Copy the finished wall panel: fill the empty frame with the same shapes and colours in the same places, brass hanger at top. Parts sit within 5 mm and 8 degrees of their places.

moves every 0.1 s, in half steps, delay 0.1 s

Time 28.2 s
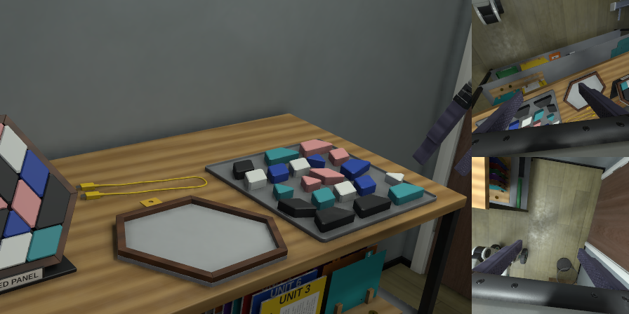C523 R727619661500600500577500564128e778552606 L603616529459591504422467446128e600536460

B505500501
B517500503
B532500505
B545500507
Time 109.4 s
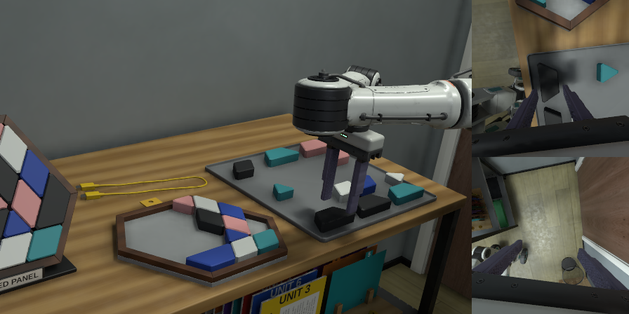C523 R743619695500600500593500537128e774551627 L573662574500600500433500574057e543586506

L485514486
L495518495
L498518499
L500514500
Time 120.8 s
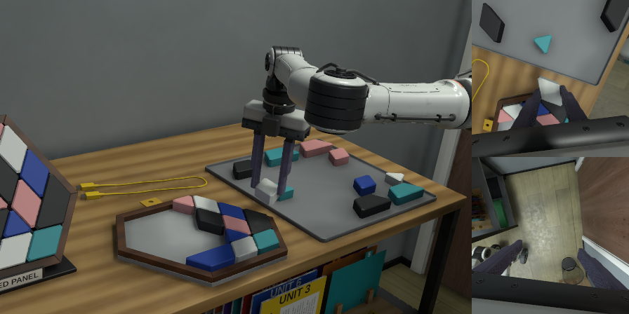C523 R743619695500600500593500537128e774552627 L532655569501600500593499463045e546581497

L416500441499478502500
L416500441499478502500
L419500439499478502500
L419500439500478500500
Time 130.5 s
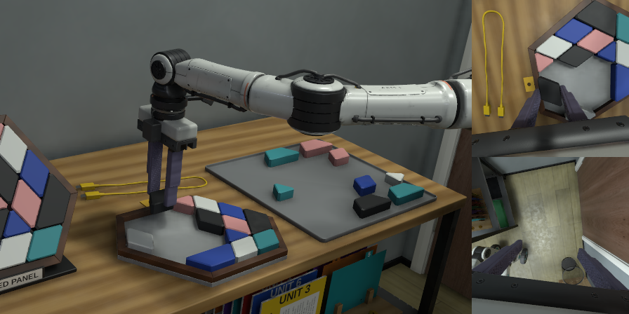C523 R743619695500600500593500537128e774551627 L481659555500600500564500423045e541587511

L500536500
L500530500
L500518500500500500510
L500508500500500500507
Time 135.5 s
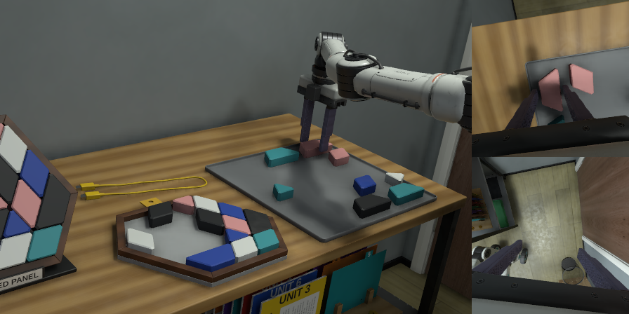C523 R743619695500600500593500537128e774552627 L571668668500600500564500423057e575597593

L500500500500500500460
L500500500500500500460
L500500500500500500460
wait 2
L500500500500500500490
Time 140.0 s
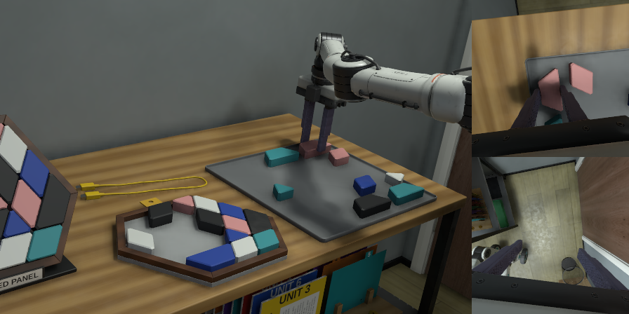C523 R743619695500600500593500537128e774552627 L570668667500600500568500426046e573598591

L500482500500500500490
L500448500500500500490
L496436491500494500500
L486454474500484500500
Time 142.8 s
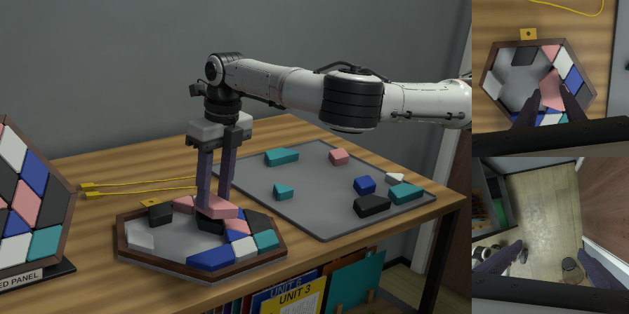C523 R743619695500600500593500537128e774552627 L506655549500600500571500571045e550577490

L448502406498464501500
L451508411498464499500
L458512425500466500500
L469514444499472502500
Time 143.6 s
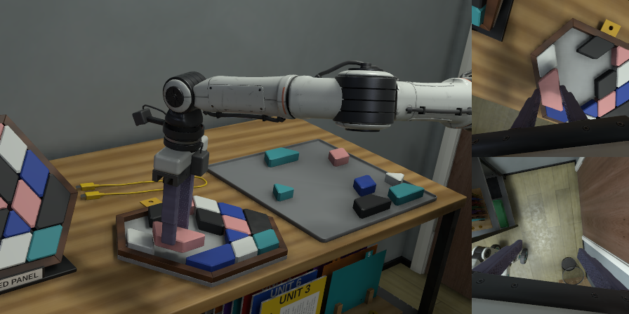C523 R743619695500600500593500537128e774552627 L490658520500600500534500594045e554575485

hold
L504506501
L503514503
L501526502
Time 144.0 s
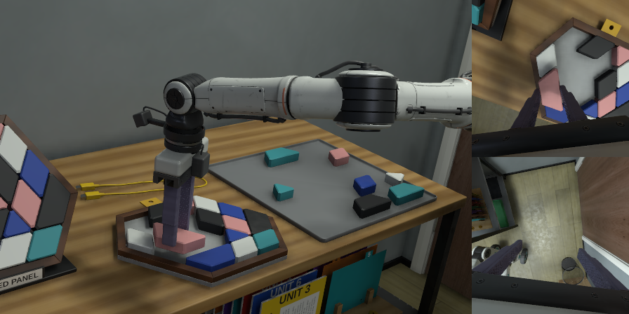C523 R743619695500600500593500537128e774552627 L490660520500600500534500594045e554575485

L502534501
L500530500
L500520500500502500510
L500510500500502500507
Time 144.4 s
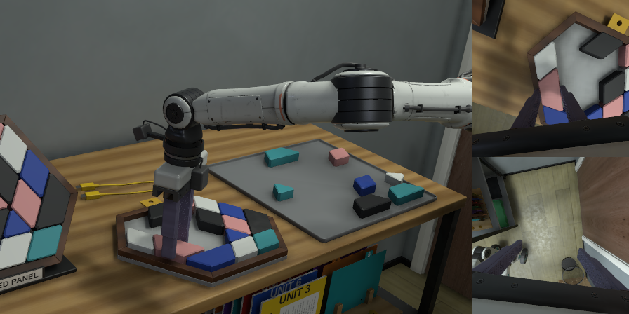C523 R743619695500600500593500537128e774552627 L490666520500600500534500594045e553576486

hold
hold
L500496500
L500480500
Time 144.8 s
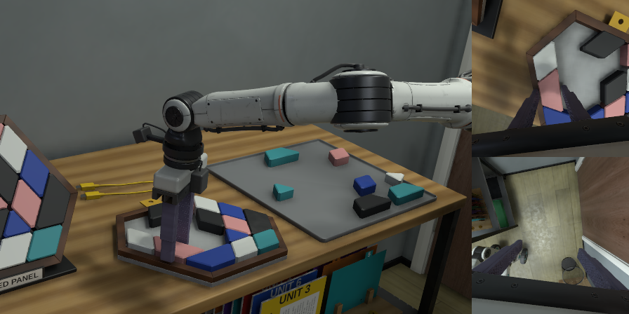C523 R743619695500600500593500537128e774552627 L490667520500600500535500594052e553576486

L501464502e509500488
L513462512500502500500
L529468524500506500500
L549478540500508500500
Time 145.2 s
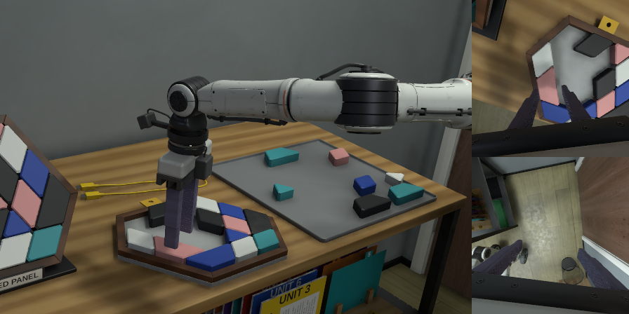C523 R743619695500600500593500537128e774551627 L492660522500600500535500593052e554575484

L564486554500508500500
L572494563501510498500
L577498568501510498500
L580500567500510500500e500504500
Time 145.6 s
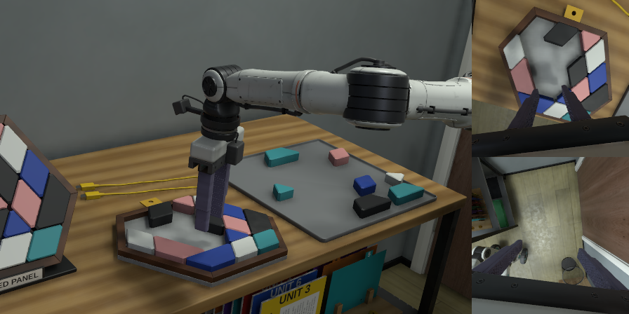C523 R743619695500600500593500537128e774551627 L507657535500600500543500590052e557572481

L580500567500510500500
L577500568501510498500
L577500568501510498500
L580500567501510498500
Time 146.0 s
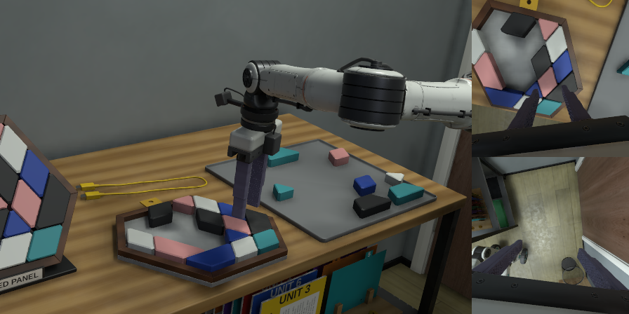C523 R743619695500600500593500537128e774552627 L524657550499600500549501587052e556573483

L580500567501510498500
L579500569501510498500
L577500568501510498500
L577500568501510498500
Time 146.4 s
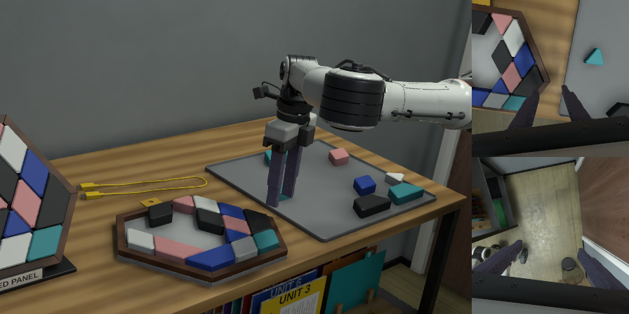C523 R743619695500600500593500537128e774552627 L542657565500600500556500583052e550577490

L578500566500510500500
L580500567500510500500
L579500569501510498500
L577500568501510498500e478540591
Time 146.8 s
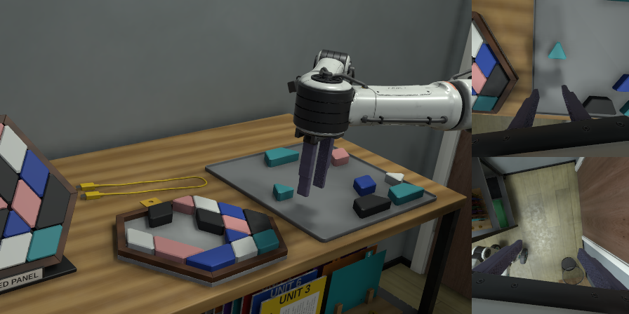C523 R743619695500600500593500537128e774552627 L560657580500600499562501578052e543585505

L577500568502510501500e486536600
L579500569502510501500e493536604
L578502566500510500500e502536608
L577500568501510498500e511528608
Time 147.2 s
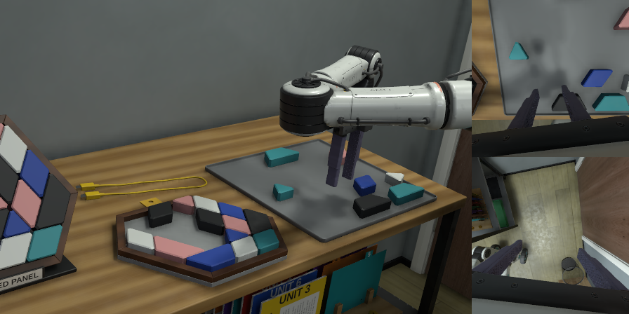C523 R743619695500600500593500537128e774551627 L575657593500600500567500574052e540594527

L579500569501510498500e519524608
L580500567500510500500e529522609
L578500566500510500500e537522603
L577500568502510501500e543516596
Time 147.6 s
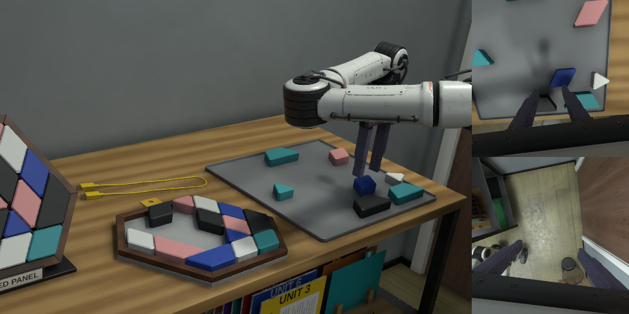C523 R743619695500600500593500537128e774552627 L593657608500600499573500568052e544600552

L577500568502510499500
L576508564502510499500
L569516560502510501500
L554522547500508500500
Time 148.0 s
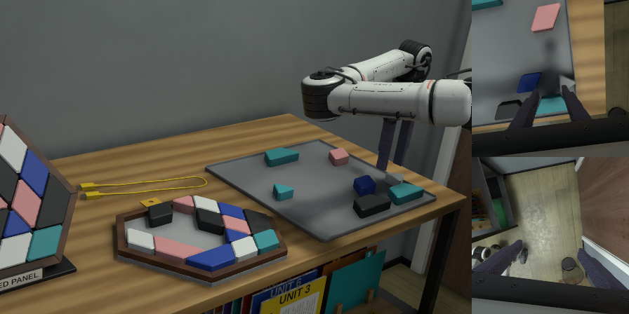C523 R743619695500600500593500537128e774552627 L610658623500600500578500563052e555603573

L535524532501506498500
L517518515502504499500
L505506503
hold
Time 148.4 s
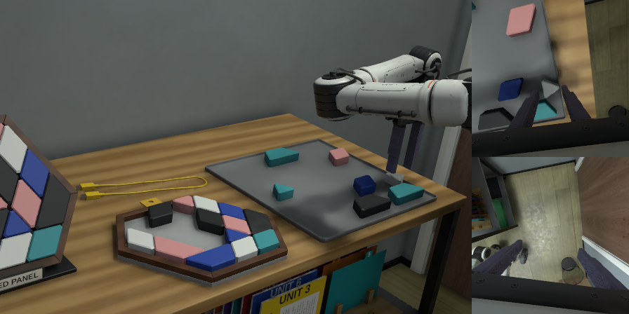C523 R743619695500600500593500537128e774552627 L618662630500600499581500559052e563605581

hold
L499516502
L501530502
L502528501
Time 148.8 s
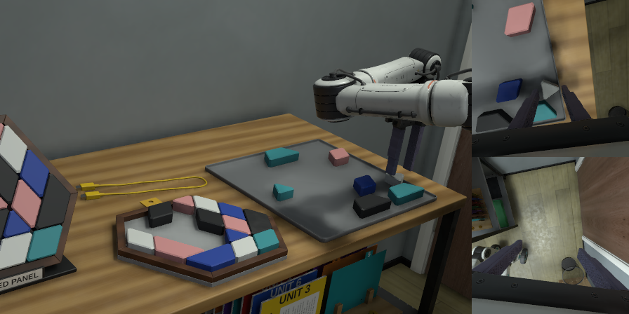C523 R743619695500600500593500537128e774552627 L618664630500600500581500559052e563606581

L500516500
L500508500
hold
L500500500
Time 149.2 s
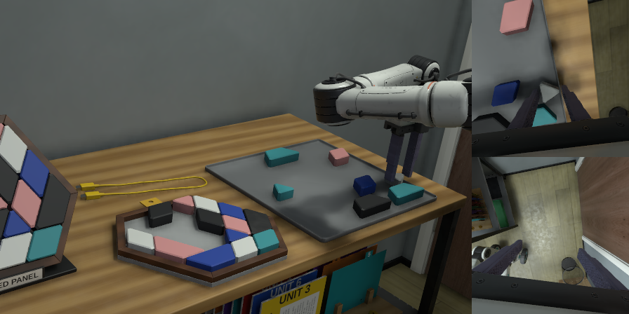C523 R743619695500600500593500537128e774552627 L618668631500600500581500559052e563608580

L500500500500500500460
L500500500500500500460
L500500500500500500460
hold
L500500500500500500460
L500500500500500500490
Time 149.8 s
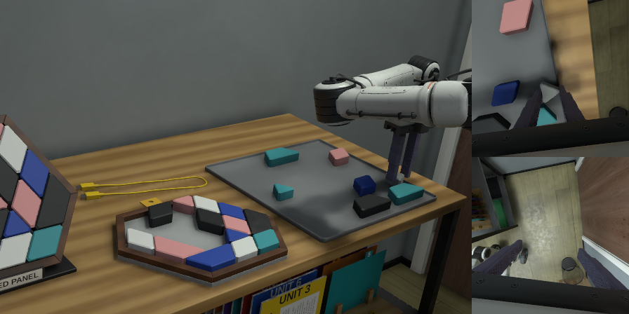C523 R743619695500600500593500537128e774552627 L618668631500600500581500559040e563608580

L500496500500500500490
L500474500500500500490
L497452497
L485450488500502500500
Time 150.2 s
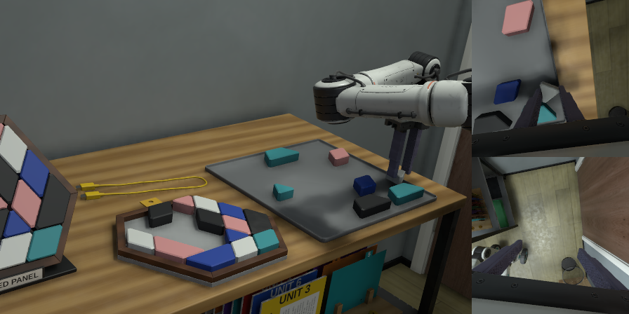C523 R743619695500600500593500537128e774552627 L618664630500600500581500559040e563607580

L469458475498504499500
L447472459498506499500
L428484444500508500500
L418494435500510500500
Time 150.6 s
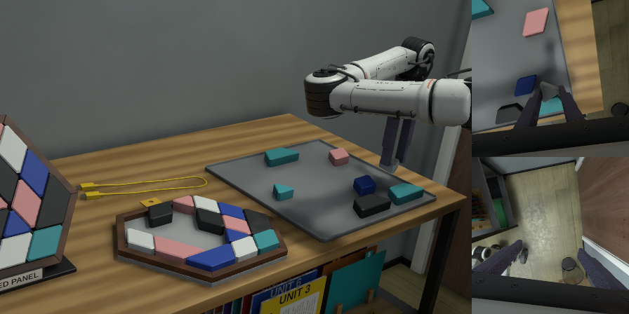C523 R743619695500600500593500537128e774552627 L609656624500600500583499556040e557602575

L415498432498510499500
L413500429498508501500
L413500431499508502500
L415500432498510499500
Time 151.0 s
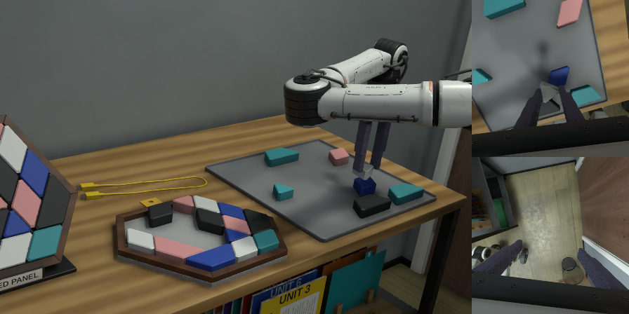C523 R743619695500600500593500537128e774552627 L590655608500600501587499550040e545600553

L415500432498510499500
L413500431500508500500
L413500429500508500500
L413500431499508502500
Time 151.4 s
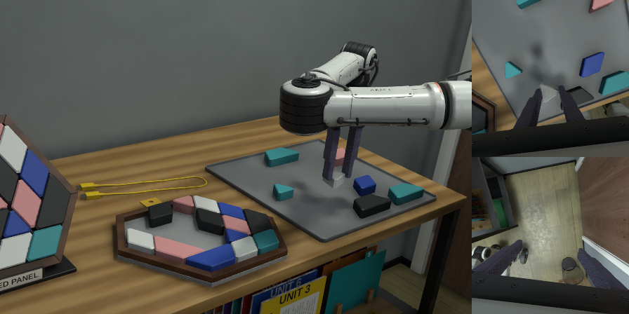C523 R743619695500600500593500537128e774552627 L571655593501600501590499543040e540594527

L413502431498508501500
L413500431498508499500
L413500431500510500500
L413500431499510502500
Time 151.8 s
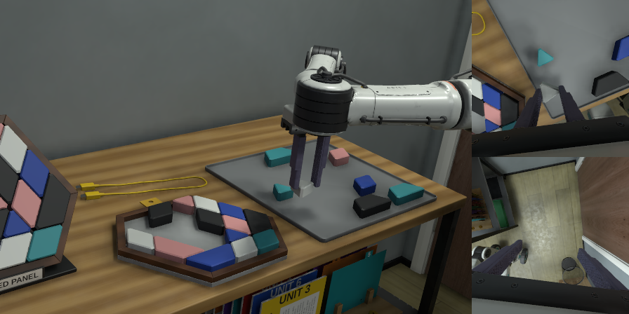C523 R743619695500600500593500537128e774552627 L552655578501600500593499538040e543585505

L415500432499510502500e529472439
L413500431500508500500
L413500431500508500500
L413500429499510502500
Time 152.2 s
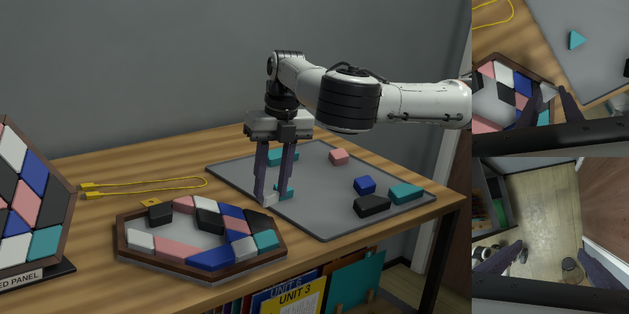C523 R743619695500600500593500537128e774552627 L532655562501600500595499531040e549578491

L415500432499510502500
L413502431499510502500
L412502433500510500500e507502489
L418504435500508500500e501508496
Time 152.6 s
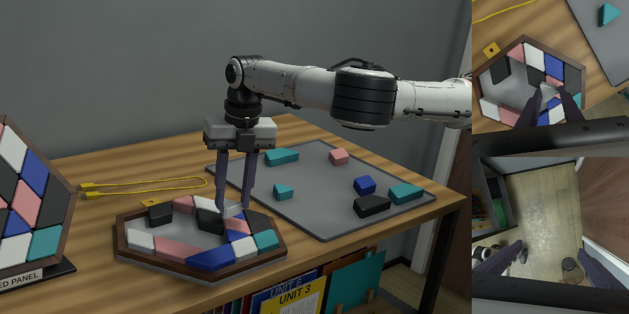C523 R743619695500600500593500537128e774552627 L513656547501600500597499524040e553574486

L425510441499508502500
L440514453497508503500
L461514469498508501500
L481508485
